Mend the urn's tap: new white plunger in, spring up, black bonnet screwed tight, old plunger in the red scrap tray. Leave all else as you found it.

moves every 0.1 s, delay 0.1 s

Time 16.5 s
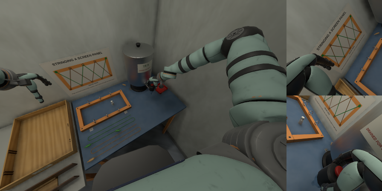C551 R518629371500600500423500564036t513515604i520563605m506563605e575531325 L397578316500600500530500405081t513510603i518411604m503410605e367545229 E483549

Rt499509499i499495500m500493499
Rt500503500i500498500m500498500
Rt500500499i500500499m500501500
Rt500499500i500501500
R501499498500503500500t500499500i500502500m500502500
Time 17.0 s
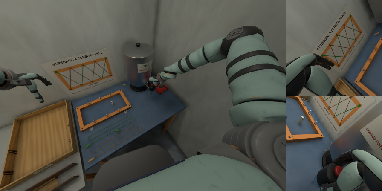C551 R518629371500600500423500564038t514513605i520564605m506564606e575531325 L397578316500600500530500405081t513510603i518411604m503410605e367545229 E483549

R500500497500516500500t500498500i500502500m500502499e522521497 Le501501502
R501499498500531500500t500496500i500505500m500505499
R502497501501541500500t499496500i500504500m500505499
R501497501501549500500m499504500e489511505
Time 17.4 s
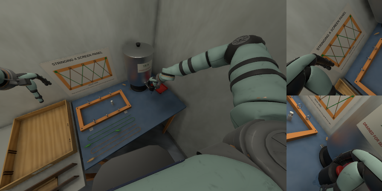C551 R518629371500600499441501581044t514511604i520567605m506568605e582538323 L397578316500600500530500405081t513510603i518411604m503410605e366544229 E483549

R500498499501553500500t499499500m500501500
R499499499501554500500
R499500499501554499500m500499500
R499499499500554499500
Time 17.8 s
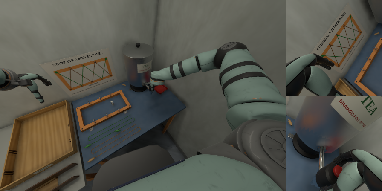C551 R518629372499600500515500599049t513509604i520570605m506571605e573543327 L397578316500600500530500405081t513510603i518411604m503410605e366545229 E483549

R500498499500554499500
R500498498500554499500
R500499497500544499500
R500499498500522499500
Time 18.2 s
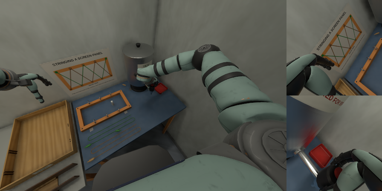C551 R518629371500600500583500555049t513509604i520570605m505570605e556547329 L397578316500600500530500405081t513510603i518411604m503410605e367545229 E483549

hold
hold
R501499499500500500500
R501499499
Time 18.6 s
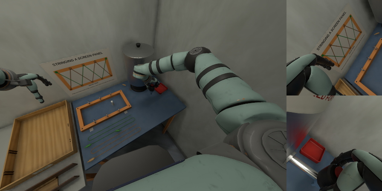C551 R518629371501600500592499538049t513509604i520570605m505570605e552548329 L397578316500600500530500405081t513510603i518411604m503410605e367545229 E483549

Rt500505500i500495500m500495500
hold
Rt500505500i500495500m500495500
Rt500501500i500495500m500495500
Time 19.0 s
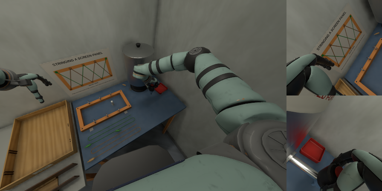C551 R518629371501600500592499538042t513512604i520566605m505566605e552548329 L397578316500600500530500405081t513510603i518411604m503410605e367545229 E483549

Rt500499500i500495500m500495500
Ri499500500m500498500
R501498499500490500500t500507499i499498499m500498499
R501498499500470500500t501516498i499495499m500496499
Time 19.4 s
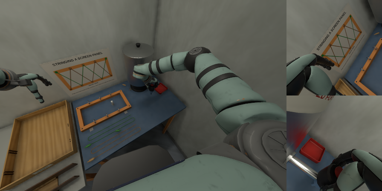C551 R518629371501600500592499540040t513511605i520563605m505563605e552548329 L397578316500600500530500405081t513510603i518411604m503410605e367545229 E483549

R501498499500454500500t501517497i499492499m500493498
R501498500500448501500t501518497i499491499m500492498
R502498500500446501500i499490498m500491497
R501498500500446501500
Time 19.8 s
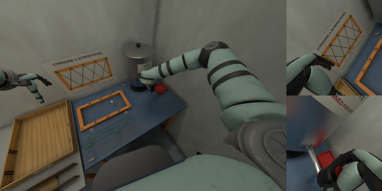C551 R518629371501600500545499590036t513514604i519563605m505562605e563543329 L397578316500600500530500405081t513510603i518411604m503410605e367545229 E483549

R501499499500446500500
R501498499500446500500m500492498
R501498499499449501500
R501499498499454501500
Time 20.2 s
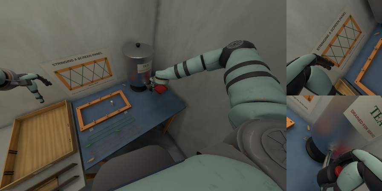C551 R518629371501600500456500590036t513514604i520563605m505562605e581540324 L397578316500600500530500405081t513510603i518411604m503410605e366545229 E483549

R501500497499459501500
R501498499500472501500
R501498500501489501500
R501498499
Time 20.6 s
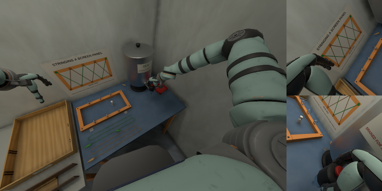C551 R518629371500600500423500564036t513514604i520563605m505562605e576532325 L397578316500600500530500405081t513510603i518411604m503410605e367545229 E483549

Rt499511498i500493499m500495498
R501499499500500500500t499510498
Rt499505499i500497499m500497499
Rt500501500i499500500m500500501
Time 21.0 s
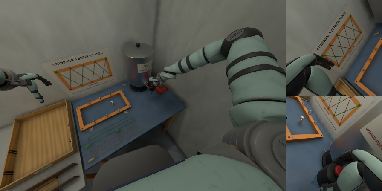C551 R518629371500600500423500564037t513514604i520564605m505563605e575532325 L397578316500600500530500405081t513510603i518411604m503410605e367545229 E483549

Rt500499500i499501500m500501500
Rt500499500i500502500m500502500
R500500497500509500500t500498500i500502500m500502500e514513498 Le500501501
R501500497500524500500t500497500i500503500m500503500
R502498500501534500500t500496500i500504500m500505500
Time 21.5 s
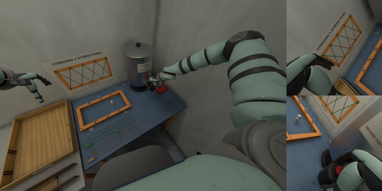C551 R518629370500600500431500572042t513512604i520566605m505566605e578533324 L397578316500600500530500405081t513510603i518411604m503410605e367543229 E483549

R502496501501543500500m500504500e498515502
R500498499500550500500t499499500e479505508
R499498499501553500500m500501500
R498499499501554499500
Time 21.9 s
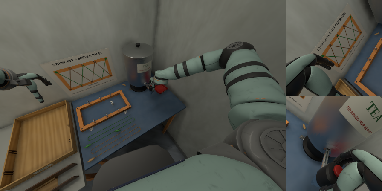C551 R518629371499600500492500600049t513509604i520569605m505570605e579542325 L396578316500600500530500405081t513510603i518411604m503410605e366544229 E483549

R499499499500554499500
R500499499500554499500
R500499499500554499500
R500498498500552499500
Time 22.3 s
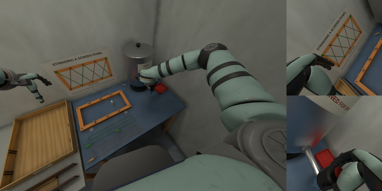C551 R518629371499600500576500565048t513509604i520569605m505570605e559546329 L397578316500600500530500405081t513510603i518411604m503410605e367544229 E483549

R500498497500535499500
R500499498500514499500
hold
hold
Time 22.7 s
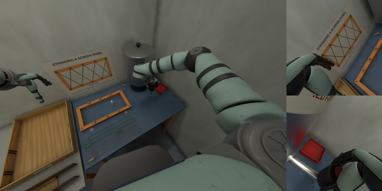C551 R518629371501600500593499538048t513509604i520569605m505570605e552548329 L397578316500600500530500405081t513510603i518411604m503410605e367544229 E483549

Rt500502500i500498500m500498500
R501498499500499500500t500505500i500495500m500495500
Rt500505500
Rt500505500i500495500m500495500
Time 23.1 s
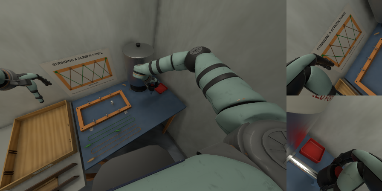C551 R518629371501600500592499538043t513511604i520566605m505567605e552548329 L397578316500600500530500405081t513510603i518411604m503410605e367544229 E483549

Rt500499500i500495500m500495500
R501499499500497500500t500499500m500495500
R501499500500479500500t501500500i500501500m500499500
R501499500500459500500t501508499i500497500m500497499
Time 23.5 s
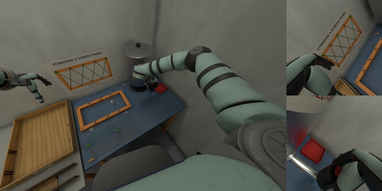C551 R518629371501600500586499551039t513511605i520563605m505563606e554547329 L397578316500600500530500405081t513510603i518411604m503410605e367544229 E483549

R501499499500450501500t501516498i499494499m500494498
R501498499500447501500t500520496i499490498m500491497
R501498499500446500500
R501498499500446500500t500519496i499489498m500489497
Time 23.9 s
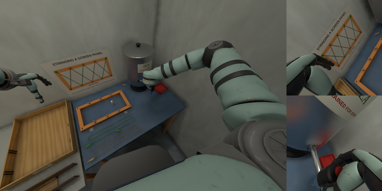C551 R518629371501600501523499597036t513514604i520563605m505563605e570542328 L397578316500600500530500405081t513510603i518411604m503410605e367544229 E483549

R501498499499446501500
R502498499499447501500
R502498499500453501500
R501499498500459501500
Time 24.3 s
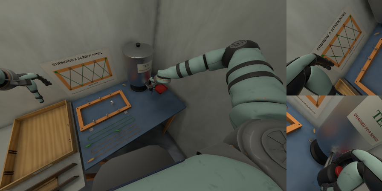C551 R518629371501600500447500585035t513515604i520563605m505563605e582539323 L397578316500600500530500405081t513510603i518411604m503410605e366544228 E483549

R501499498500466501500
R502498500500481501500
hold
hold
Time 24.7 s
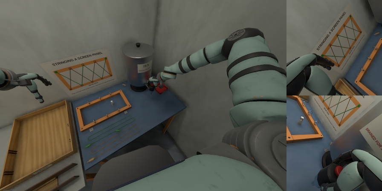C551 R518629371499600500423499564035t513515604i520563605m505563605e576532324 L397578316500600500530500405081t513510603i518411604m503410605e367544228 E483549

hold
Rt499513498i499492499m500493498
Rt500504500i500498500m500498500
Rt500499500i500501500m500501500
R501499498500502500500t500499500i500501500m500501500
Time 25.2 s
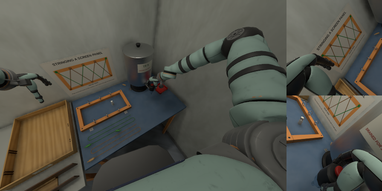C551 R518629371499600500423499564036t514514605i521564606m505563605e576532325 L397578316500600500530500405081t513510603i518411604m503410605e367544229 E483549

R500500497500513499500t500498500i500502500m500502500e520521497 Le501501502
R501499498500526499500t500498500i500502500m500502500
R503498501501534500500t500495500i500505500m500505500
R502498501501542501500t499496500i499504500e495513503
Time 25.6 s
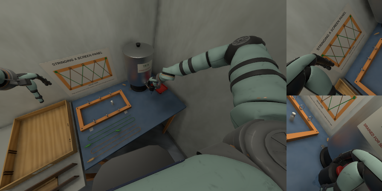C551 R518629371501600500443501582042t514512605i521567606m505566606e583541323 L397578316500600500530500405081t513510603i518411604m503410605e366544229 E483549

R499498499501549501500
R498497499501553500500m501501500
R499499499500554499500
R499499499500555499500
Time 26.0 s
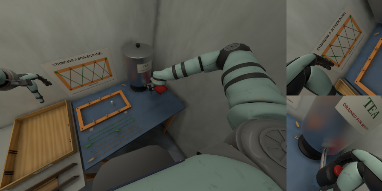C551 R518629371499600500504500600049t513509605i520570606m505570606e576543326 L396578316500600500530500405081t513510603i518411604m503410605e366544229 E483549

R500499499500555499500
R500498499500555499500
R500498498500552499500
R500498498500533499500
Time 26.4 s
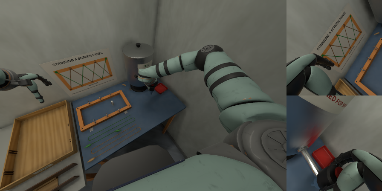C551 R518629371499600500583501556049t513508605i520570606m506570606e555548329 L397578316500600500530500405081t513510603i518411604m503410605e367544229 E483549

R500498498500512499500
hold
hold
Rt500502500i500498500m500497500
